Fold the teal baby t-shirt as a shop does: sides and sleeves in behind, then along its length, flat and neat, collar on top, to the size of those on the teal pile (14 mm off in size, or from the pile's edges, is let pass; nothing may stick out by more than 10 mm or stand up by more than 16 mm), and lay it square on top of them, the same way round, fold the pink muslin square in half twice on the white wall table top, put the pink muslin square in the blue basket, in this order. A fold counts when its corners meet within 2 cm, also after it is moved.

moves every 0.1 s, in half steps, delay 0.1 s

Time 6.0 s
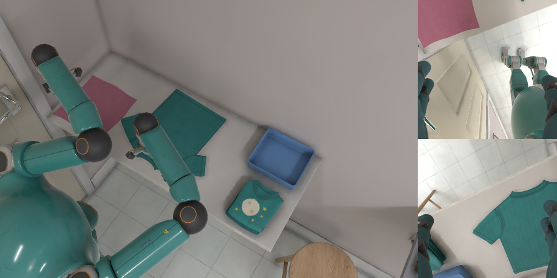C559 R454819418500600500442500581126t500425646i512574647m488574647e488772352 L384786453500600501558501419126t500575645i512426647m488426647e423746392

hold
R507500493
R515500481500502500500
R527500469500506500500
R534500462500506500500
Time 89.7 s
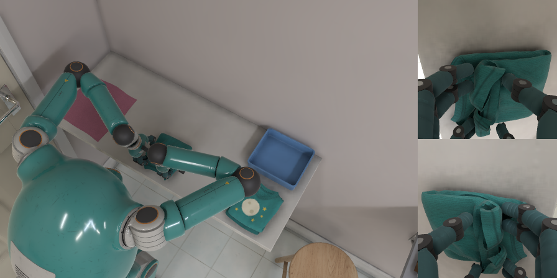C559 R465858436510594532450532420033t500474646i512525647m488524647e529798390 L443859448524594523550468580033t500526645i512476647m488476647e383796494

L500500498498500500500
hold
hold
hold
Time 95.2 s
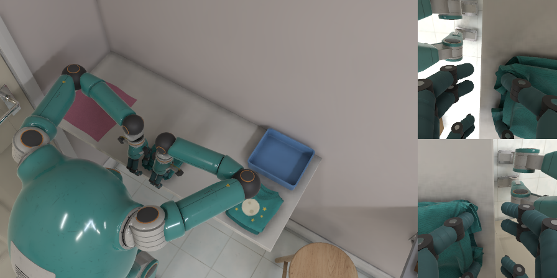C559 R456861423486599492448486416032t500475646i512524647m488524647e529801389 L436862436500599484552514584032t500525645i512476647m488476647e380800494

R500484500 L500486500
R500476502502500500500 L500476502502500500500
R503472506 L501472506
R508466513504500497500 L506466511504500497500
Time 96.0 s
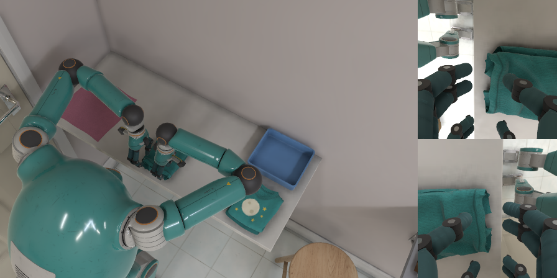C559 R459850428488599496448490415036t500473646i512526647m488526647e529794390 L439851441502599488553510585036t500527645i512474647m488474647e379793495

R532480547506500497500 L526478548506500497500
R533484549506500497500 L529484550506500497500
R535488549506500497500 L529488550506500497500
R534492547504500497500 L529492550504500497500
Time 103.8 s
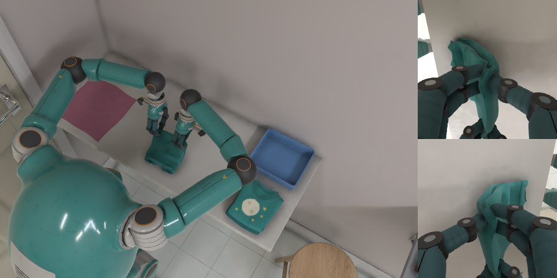C559 R475843452484598488448481416002t500492642i512511645m488511645e525791396 L453844465497598480552519583003t500508642i512489645m488489645e382791494

R492466487506500497500 L492464487506500497500
R489456484507500495500 L489456484507500495500
R489458484505500495500e505468491 L489460484507500495500m500523489e492468501
R491458485506500497500 L489460486506500497500
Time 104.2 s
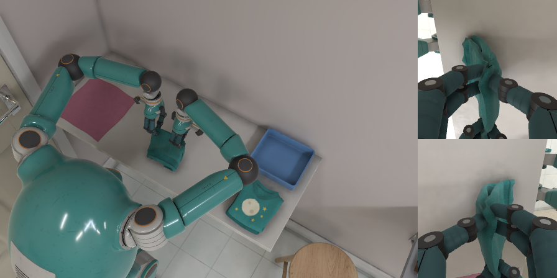C559 R473836450486599492448486416002t500492642i512511645m488511645e526788395 L451837462500599484553514584003t500509642i512489645m488489645e381787495

R491460485506500497500 L489460486506500497500
R489462486506500497500 L491460483506500497500
R492462487506500497500 L491462485506500497500
R492464487506500497500 L492464489506500497500
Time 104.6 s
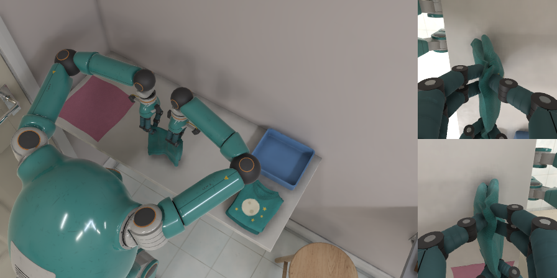C559 R471828447489599497448491415002t500492642i512511645m488511645e527782393 L450828459502599489553508585002t500509642i512489645m488489645e380781494

R492466489506500497500 L492466489506500497500
R494468491506500497500 L494468489506500497500
R497470492504500497500 L494472491504500497500
R497474494504500497500 L495474495504500497500
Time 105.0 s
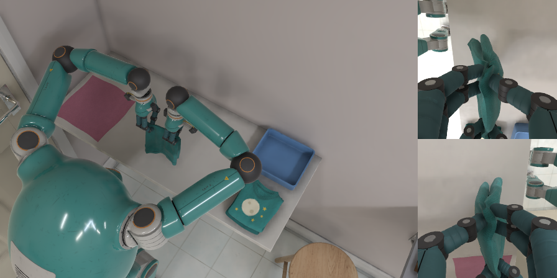C559 R470820444491600501448496415002t500492642i512511645m488511645e527778392 L448821457505600493553504585002t500509642i512489645m488489645e379776494

R497476494504500497500 L497478496
R497480494 L497482496504500497500
R497486496502500498500 L497484496
R498490498 L500488498
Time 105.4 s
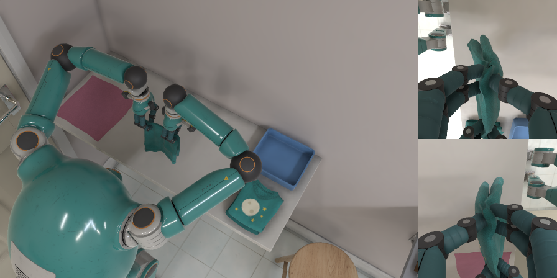C559 R469816443493600503447499415002t500492642i512511645m488511645e527775391 L447816456507600495553501585003t500509642i512489645m488489645e379774494

R498492500 L500492498
R500496500
L500498500502502500500
hold
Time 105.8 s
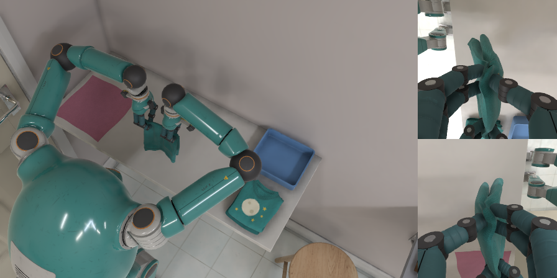C559 R469814443493600504448500415002t500492642i512511645m488511645e527774391 L447815456507600495553500585002t500509642i512489645m488489645e379772493

L500500500500500500500
hold
hold
hold
hold
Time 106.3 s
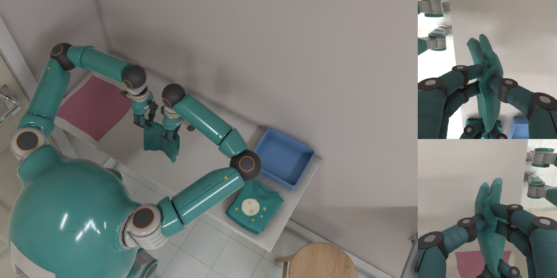C559 R469814443493600504448500415002t500492642i512511645m488511645e527774391 L447815456507600496553500585002t500509642i512489645m488489645e379772493

hold
hold
B500498500
B500495500
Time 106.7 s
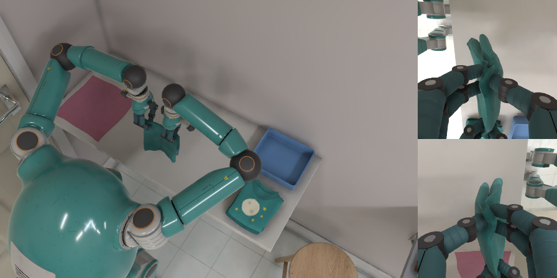C559 R469814443493600504448500415002t500492642i512511645m488511645e527774391 L447815456507600496553500585002t500509642i512489645m488489645e379772493

B499492500
B498489500
B498486500
B498482500
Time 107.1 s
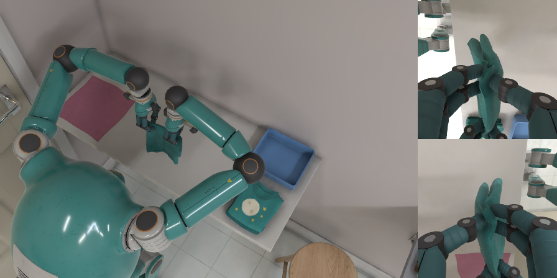C559 R472814441493600504448500415002t500492642i512511645m488511645e529774389 L450815453507600496553500585002t500509642i512489645m488489645e381772491

B497479500
B496477500
B496475500
B496472500
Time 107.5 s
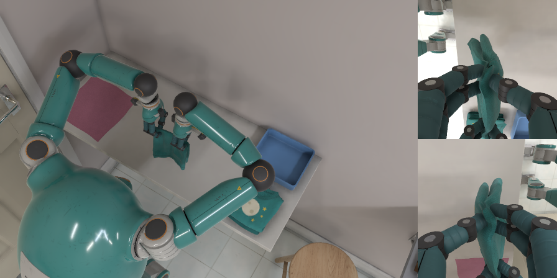C559 R479814434493600504448500415002t500492642i512511645m488511645e536774384 L457815447507600496553500585002t500509642i512489645m488489645e388772485

B496469500
B496467500
B495466499
B495465499
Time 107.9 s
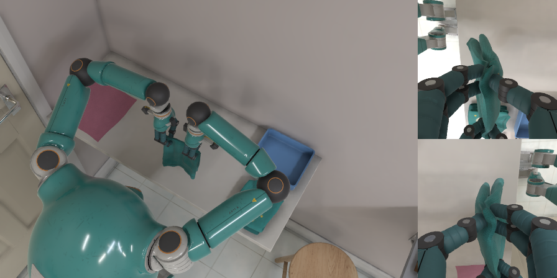C559 R489814425493600504448500415002t500492642i512511645m488511645e545774375 L468815438507600496553500585002t500509642i512489645m488489645e398772477

B495463500
B495462500
R502500500 B494461500
B494460500
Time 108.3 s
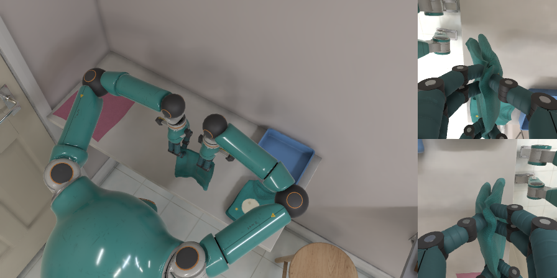C559 R502814414493600504447500415002t500492642i512511645m488511645e557774364 L480815427507600496553500585002t500509642i512489645m488489645e410772466

B494460500
B494461500
B495461499
B495461499
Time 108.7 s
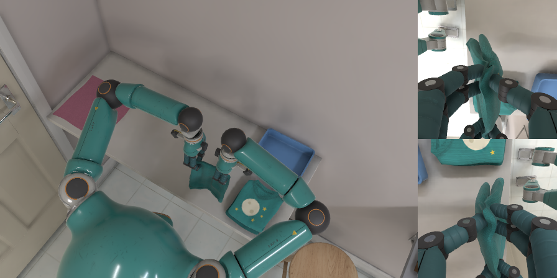C559 R514814403493600504447500415002t500492642i512511645m488511645e570774352 L493815415507600496553500585002t500509642i512489645m488489645e423772454

B495462500
B495464500
B495465500
B495466500
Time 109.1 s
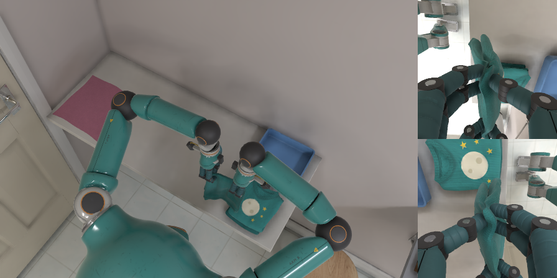C559 R527814392493600504447500415002t500492642i512511645m488511645e583774341 L505815404507600496553500585002t500509642i512489645m488489645e435772443

B495468500
B496471500
B496473500
B496475500
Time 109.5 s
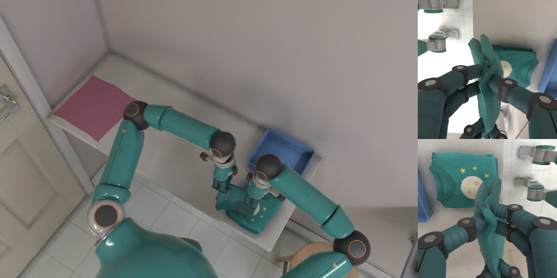C559 R537814382493600504447500415002t500492642i512511645m488511645e593774332 L515815395507600496553500585002t500509642i512489645m488489645e446772434

B497478500
B498481500
B498484499
B498487499
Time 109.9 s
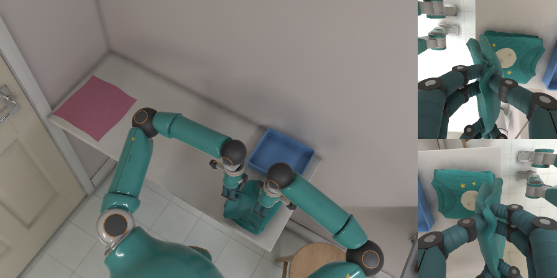C559 R544814376493600504447500415002t500492642i512511645m488511645e600774325 L522815389507600496553500585002t500509642i512489645m488489645e453772427

B498490500
B499493501
hold
hold
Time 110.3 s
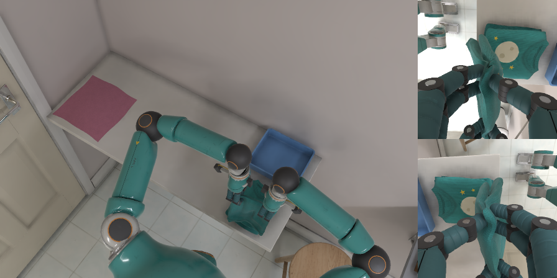C559 R547814374493600504447500415002t500492642i512511645m488511645e604774322 L525815386507600496553500585002t500509642i512489645m488489645e456772424

hold
hold
hold
L500500500
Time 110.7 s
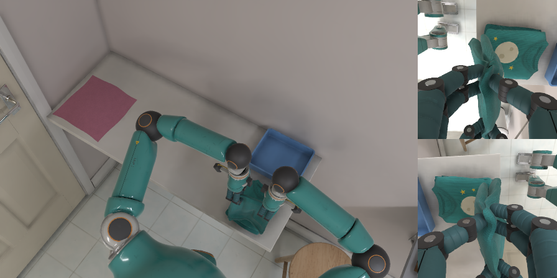C559 R546814374493600504447500415002t500492642i512511645m488511645e604774322 L525815386507600496553500585002t500509642i512489645m488489645e456772424

hold
hold
hold
hold
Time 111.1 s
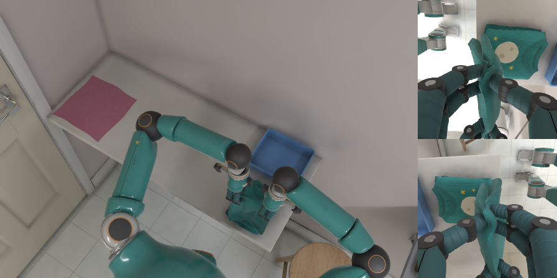C559 R546814374493600504447500415002t500492642i512511645m488511645e604774322 L525815387507600496553500585002t500509642i512489645m488489645e456772424

hold
hold
hold
hold
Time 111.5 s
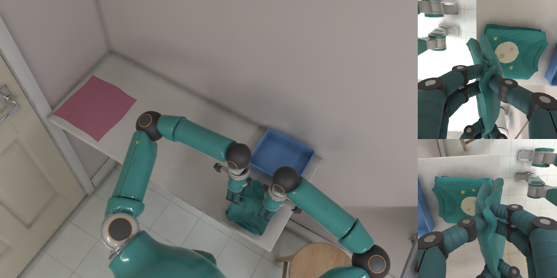C559 R546814374493600504447500415002t500492642i512511645m488511645e604774322 L525815387507600496553500585003t500509642i512489645m488489645e456772424

hold
hold
hold
hold
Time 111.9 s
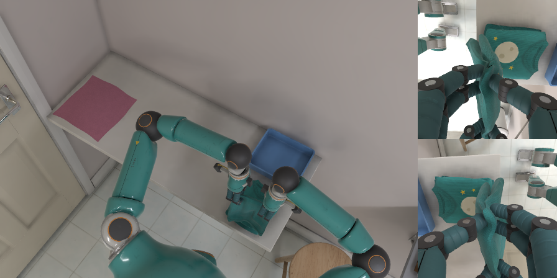C559 R546814374493600504447500415002t500492642i512511645m488511645e604774322 L525815387507600496553500585003t500509642i512489645m488489645e456772424

hold
hold
hold
hold
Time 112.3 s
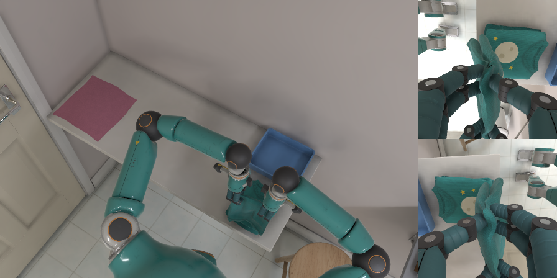C559 R546814374493600504447500415002t500492642i512511645m488511645e604774322 L525815387507600496553500585003t500509642i512489645m488489645e456772424

hold
R502500502 L502500502
R503500506 L503500506
R506500511 L506500511
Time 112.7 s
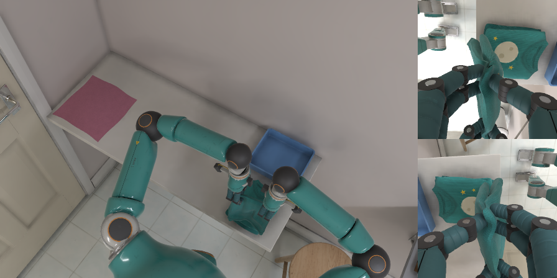C559 R547814374493600504447500415002t500492642i512511645m488511645e604774322 L525815387507600496553500585003t500509642i512489645m488489645e457772424

R509500515 L509500517
R513502520 L512502520
R514502524500502500500 L514502526500502500500
R517502528 L517500532
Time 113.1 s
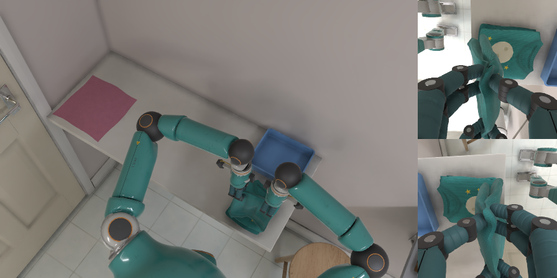C559 R549814378493600504447499415002t500492642i512511645m488511645e603774323 L527815390506600496553500585003t500509642i512489645m488489645e457773424

R520500533 L520500535
R522502535 L522502537
R522502537502502500500 L523502539502502498500
R525502540 L523500543
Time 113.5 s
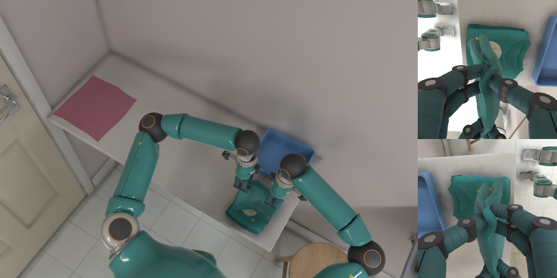C559 R553815385493600503446499416002t500492642i512511645m488511645e602775325 L532815398506600495554501584003t500509642i512489645m488489645e458774424

R525500542 L526500544
R525500542500502498500 L526502544500502500500
R525502542 L525502542e515498495
R523502541502502500500e487494516 L523502543e515496495
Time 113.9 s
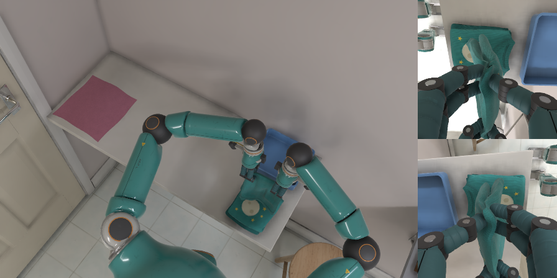C559 R558815394494600504445500416002t500492642i512511645m488511645e600776329 L537816408506600495555500583003t500509642i512489645m488489645e461775424

R523502539502502500500 L523500541e517500495
R522500535 L523500539e517498493
R522502533500502500500 L522502537502502500500
R519498531 L519500531
